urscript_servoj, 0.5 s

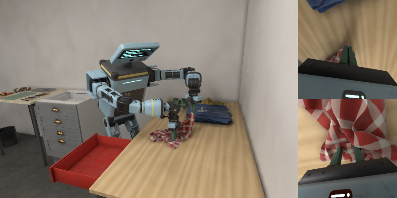R joints 97 -3 -87 57 75 -84 30, 554 42 840, 1 0 -100, -50 87 -1, 34. L joints 117 44 -96 94 92 -87 -41, 537 252 965, 1 0 -100, 100 1 1, 3. Torso joints 439. Base. Camera 1352 -737 1448, -77 57 -29, 60 80 -5
servoj([1.7012, -0.0448, -1.5265, 0.9931, 1.3033, -1.4666, 0.5239]) # right
rq_move(176) # right
servoj([2.0404, 0.7750, -1.6686, 1.6352, 1.6099, -1.5140, -0.7069]) # left
rq_move(249) # left
set_torso([0.439])
set_base([0.000, 0.000, 0.0000])

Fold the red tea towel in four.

servoj([1.6879, -0.0528, -1.5303, 0.9726, 1.2949, -1.4536, 0.5135]) # right
servoj([2.0401, 0.7738, -1.6684, 1.6318, 1.6110, -1.5147, -0.7090]) # left
rq_move(254) # left
